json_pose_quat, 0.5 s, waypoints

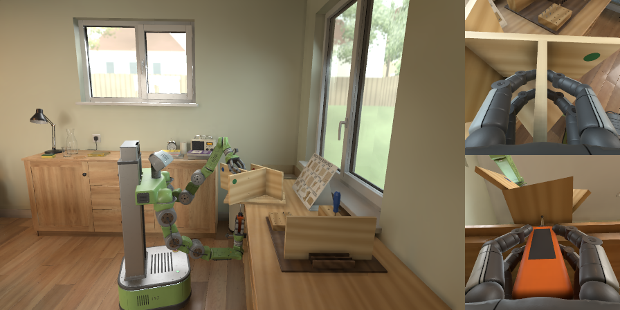R 555 -141 582, 4 -2 100, -26 -97 0, 30, tips 19 -22 145, 18 23 145, -18 26 146, -18 -25 146. L 550 -136 901, 28 -69 -67, -93 -37 -1, 8, tips 19 10 145, 18 -14 145, -18 -14 146, -18 10 146. Base. Camera 72 -1727 1362, 25 95 -20, 97 -26 1
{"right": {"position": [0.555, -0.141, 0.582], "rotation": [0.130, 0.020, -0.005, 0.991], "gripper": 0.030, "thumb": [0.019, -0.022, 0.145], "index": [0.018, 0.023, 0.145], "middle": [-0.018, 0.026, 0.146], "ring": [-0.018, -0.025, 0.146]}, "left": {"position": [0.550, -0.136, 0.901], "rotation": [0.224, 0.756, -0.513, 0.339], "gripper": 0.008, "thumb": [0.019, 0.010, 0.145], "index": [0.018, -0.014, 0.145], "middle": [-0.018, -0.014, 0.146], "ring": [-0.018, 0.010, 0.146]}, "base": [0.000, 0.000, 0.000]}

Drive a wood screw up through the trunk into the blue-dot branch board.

{"right": {"position": [0.556, -0.141, 0.590], "gripper": 0.015, "thumb": [0.018, 0.013, 0.127], "index": [0.017, -0.025, 0.113], "middle": [-0.019, -0.025, 0.114], "ring": [-0.019, 0.025, 0.115]}, "left": {"position": [0.555, -0.137, 0.888], "rotation": [0.223, 0.761, -0.512, 0.330], "gripper": 0.000, "thumb": [0.019, -0.023, 0.121], "index": [0.018, 0.035, 0.108], "middle": [-0.018, 0.035, 0.107], "ring": [-0.018, -0.038, 0.106]}}
